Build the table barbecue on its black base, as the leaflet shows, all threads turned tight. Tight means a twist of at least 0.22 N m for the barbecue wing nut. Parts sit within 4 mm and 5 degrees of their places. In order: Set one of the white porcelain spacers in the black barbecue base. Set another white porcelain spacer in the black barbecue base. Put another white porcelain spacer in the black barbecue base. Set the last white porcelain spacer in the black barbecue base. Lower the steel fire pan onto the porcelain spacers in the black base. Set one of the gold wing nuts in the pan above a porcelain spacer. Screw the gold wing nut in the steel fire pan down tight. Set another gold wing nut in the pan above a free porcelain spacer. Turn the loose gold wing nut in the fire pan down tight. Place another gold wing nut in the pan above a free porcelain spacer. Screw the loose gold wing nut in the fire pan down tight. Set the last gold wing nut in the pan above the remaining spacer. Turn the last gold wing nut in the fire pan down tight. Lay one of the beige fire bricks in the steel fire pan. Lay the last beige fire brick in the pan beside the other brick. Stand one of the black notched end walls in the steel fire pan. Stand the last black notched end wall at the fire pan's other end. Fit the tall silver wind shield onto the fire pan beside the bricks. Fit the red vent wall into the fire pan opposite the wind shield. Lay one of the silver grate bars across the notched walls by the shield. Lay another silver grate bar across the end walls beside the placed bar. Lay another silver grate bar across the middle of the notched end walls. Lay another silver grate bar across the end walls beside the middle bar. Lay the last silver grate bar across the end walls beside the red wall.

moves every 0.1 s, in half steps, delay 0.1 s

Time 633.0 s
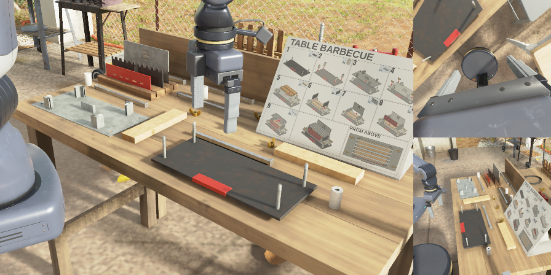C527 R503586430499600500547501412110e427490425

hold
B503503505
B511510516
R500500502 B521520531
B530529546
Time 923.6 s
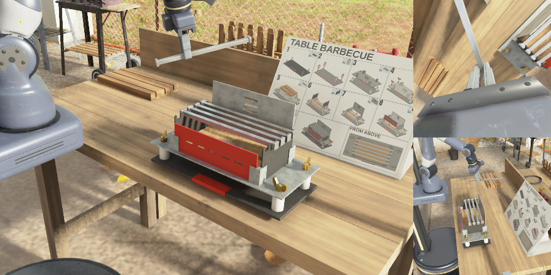C527 R488590536513597518526514405011e409489507

R524500376511558508500
R524508378509556508500
R523514382508554510500
R523518394509550508500
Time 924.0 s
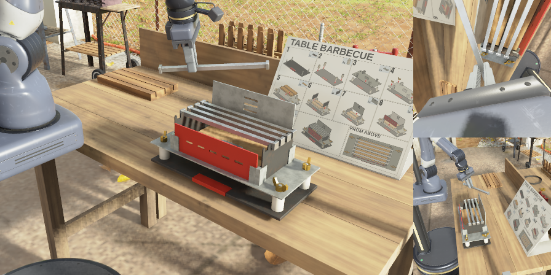C527 R493591509515597520481523405011e411489500

R520524406509544506500
R517532422505536505500
R514538438503528505500
R511542455504520503500
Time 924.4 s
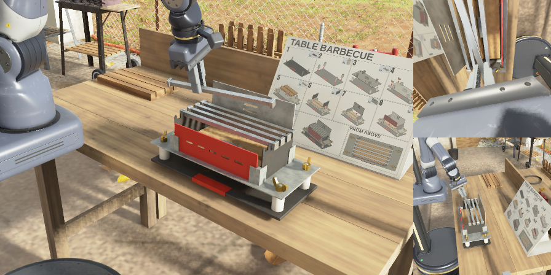C527 R497595490516596521451526417011e419492493

R506548469502514500500
R503548484500508500500
R502540498
R502522502
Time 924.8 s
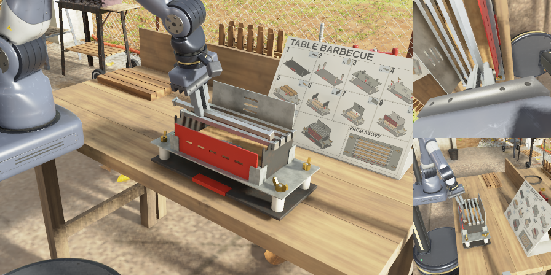C527 R499607481516596521438527426011e426496489

hold
R498498500
hold
hold
hold
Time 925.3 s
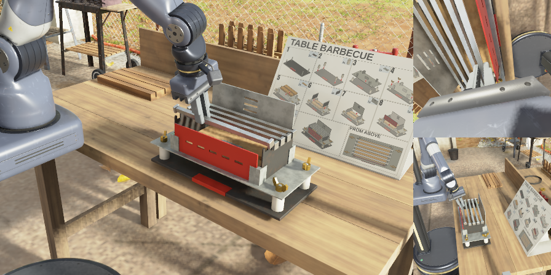C527 R499610481516596521438526426011e428497488

R497498504
hold
hold
hold
R500494502498500498500
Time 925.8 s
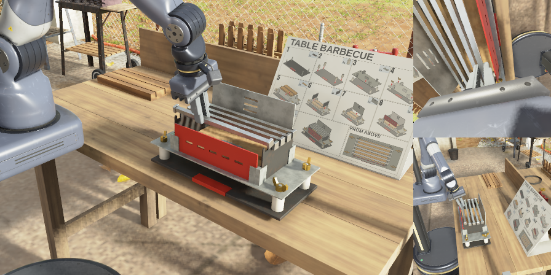C527 R499610481516596521438526426011e428497488

R499492504
R500502502
R498514500498500500500
R498514500
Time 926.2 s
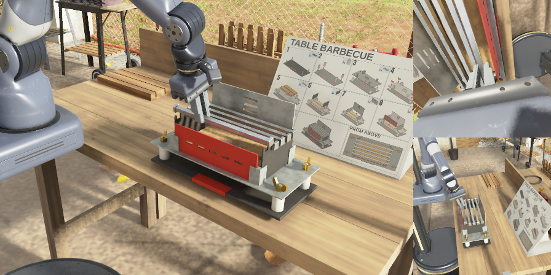C527 R499611482517596520438526426011e428497489

hold
R498502498498500500500
R496502497495500503500
R498504500488500510500
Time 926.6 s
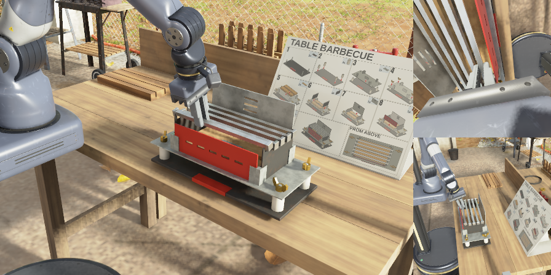C527 R498613481516597519438525425011e429497488

R500504500479500516500
R500508502476500520500
R500506502476500518500
R500504500486500509500
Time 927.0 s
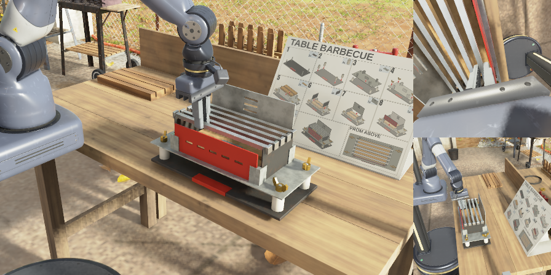C527 R498614482503600504436505423011e433499491

hold
R500498500500500500500
hold
hold
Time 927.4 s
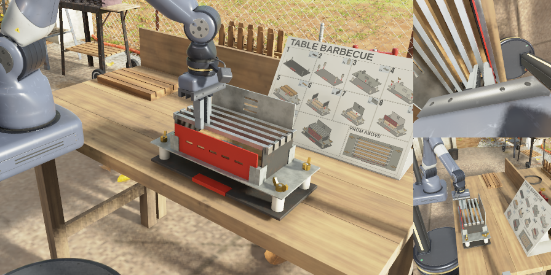C527 R498615481500600500436500423011e435500493

R500500502500500500510
R500500502500500500504
hold
R498500500
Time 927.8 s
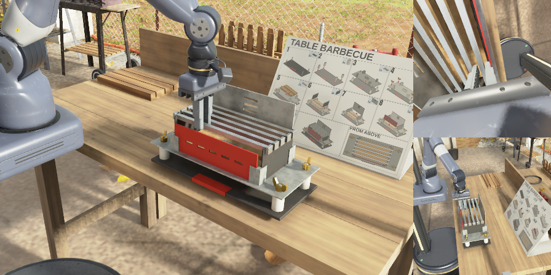C527 R498615482500600499436500423014e435500493

hold
hold
hold
R498476500
R498452500500500500540
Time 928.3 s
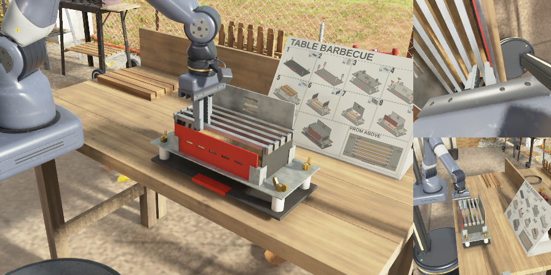C527 R498615482500600500436500423015e435500493

R495434495500500500540
R490428490502500500540
R486424487502500500540
R487422485500500500540
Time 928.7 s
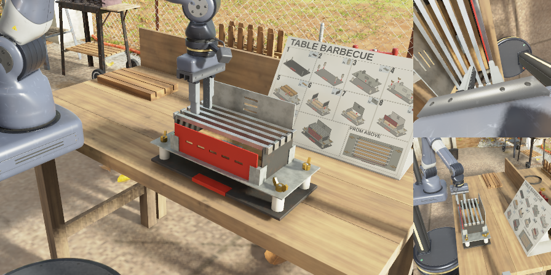C527 R497602480500600500436500423037e427496494

R487422485500500502538
R487426485
R488444488
R491462492
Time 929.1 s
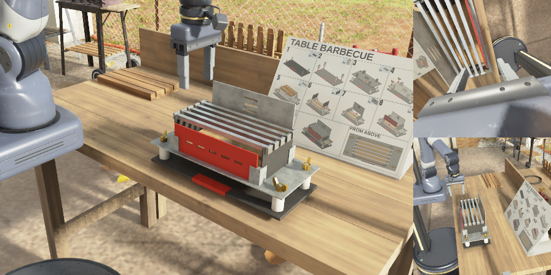C527 R495587477500600500436500423069e419492494

R497480495
hold
R500500500
hold
